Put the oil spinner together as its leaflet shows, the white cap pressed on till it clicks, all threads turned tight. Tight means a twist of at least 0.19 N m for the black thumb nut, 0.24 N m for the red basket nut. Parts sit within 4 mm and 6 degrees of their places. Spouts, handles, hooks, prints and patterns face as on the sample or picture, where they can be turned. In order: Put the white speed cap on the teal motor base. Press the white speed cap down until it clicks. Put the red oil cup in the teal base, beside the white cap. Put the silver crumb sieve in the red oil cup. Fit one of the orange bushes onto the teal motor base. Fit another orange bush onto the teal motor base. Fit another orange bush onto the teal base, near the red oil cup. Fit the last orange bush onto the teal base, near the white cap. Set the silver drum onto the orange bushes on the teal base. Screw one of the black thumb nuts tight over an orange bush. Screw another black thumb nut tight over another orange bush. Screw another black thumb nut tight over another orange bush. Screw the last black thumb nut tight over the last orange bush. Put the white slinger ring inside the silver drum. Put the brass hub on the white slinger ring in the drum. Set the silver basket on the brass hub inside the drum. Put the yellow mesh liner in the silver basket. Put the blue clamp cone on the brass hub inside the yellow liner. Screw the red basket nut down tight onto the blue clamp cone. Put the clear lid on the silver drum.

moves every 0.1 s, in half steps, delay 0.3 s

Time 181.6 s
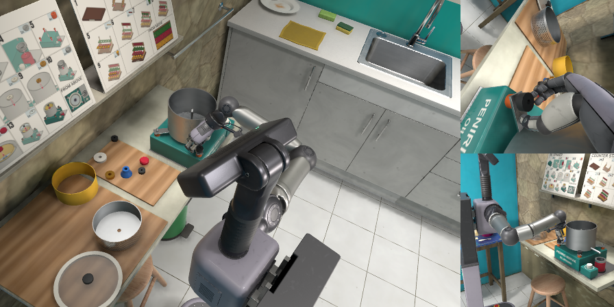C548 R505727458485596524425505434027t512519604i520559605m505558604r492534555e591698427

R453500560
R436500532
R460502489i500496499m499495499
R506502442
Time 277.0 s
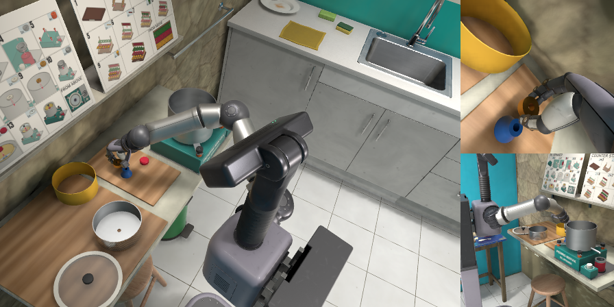C548 R441738443500600500411500545025t513519605i520557606m505557605r492534550e532666438

R576386551
R577388552
R582394556e579500504
R585400559e575508503
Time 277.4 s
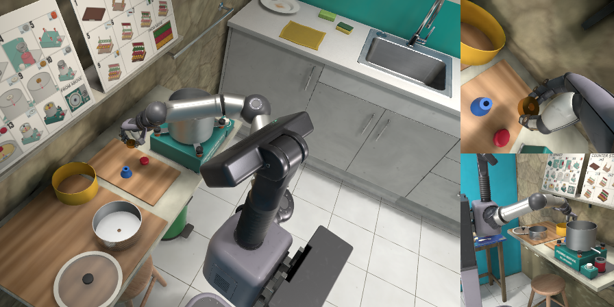C548 R452720452500600500411500545025t513519605i520557606m505557605r492535549e547661440

R590410565
R596422570
R602442573
R608466576
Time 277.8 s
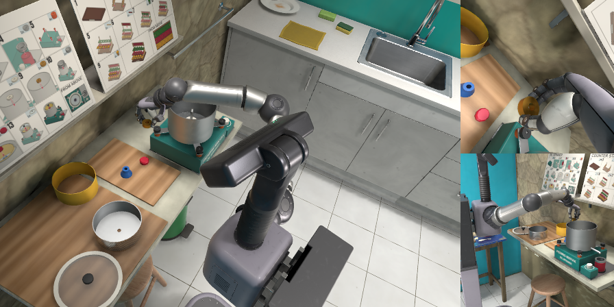C548 R464703461500600500411500545025t513519605i520557606m505557605r492535549e560660441

R608496576
R605522576
R592536566
R575538552
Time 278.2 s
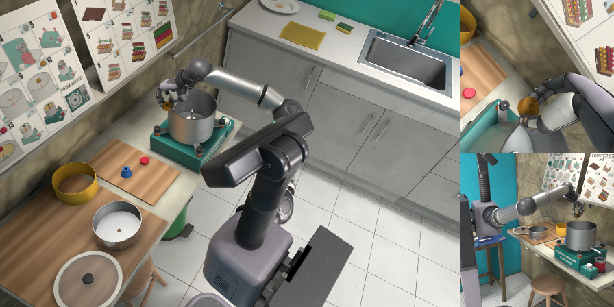C548 R480693472500600500411500545025t513519605i520557606m505557605r492535549e571663441

R550530534
hold
hold
R503500500
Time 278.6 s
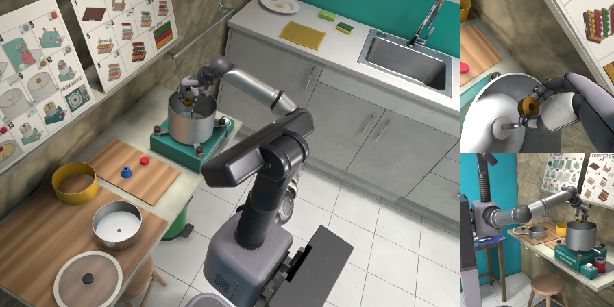C548 R494696483500600500411500545025t513519605i520557606m505557605r492535549e581670441

hold
hold
R500502497
R498510496499500499500
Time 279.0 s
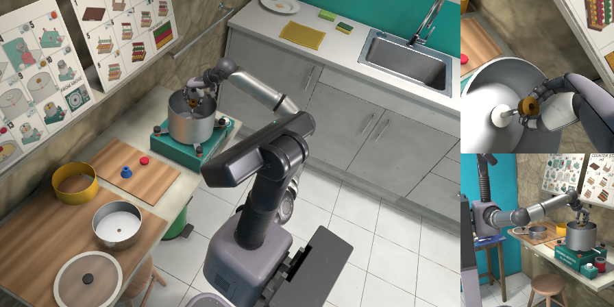C548 R499699486500600500411500545025t513519605i520557606m505557605r492535549e583673440

R498524496
R498538496
R499552499
R499560499
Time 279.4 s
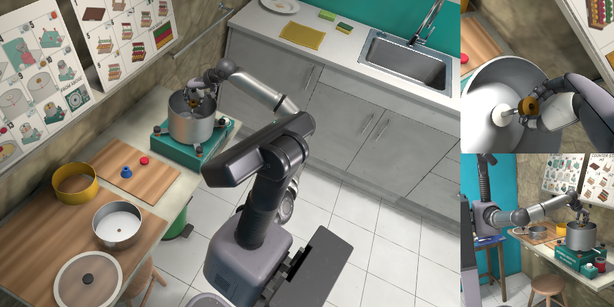C548 R499700486500600500411500545025t513519605i520557606m505557605r492535549e583673440

R499564499
R500564497
R501558496
R501548496
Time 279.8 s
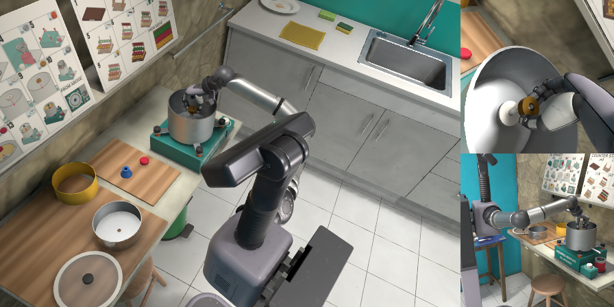C548 R499707486500600500411501545025t513519605i520557606m505557605r492535549e584675441

R500530497
hold
hold
hold
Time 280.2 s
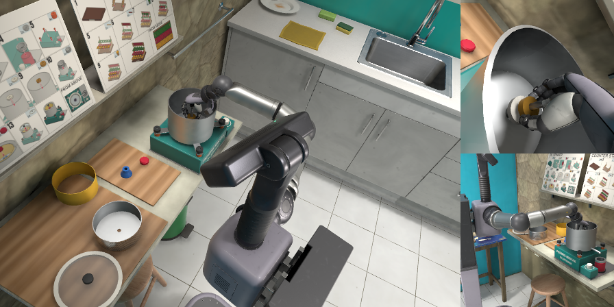C548 R499717486500600500411501545025t512519605i520557606m505557605r492535549e585678441

hold
Rt500504499i500497499m500499500
R500496497t500501500i500500501m500499500
R500494497t500498500i500502500m500502500
R500490497t500497500i500503500m500503500
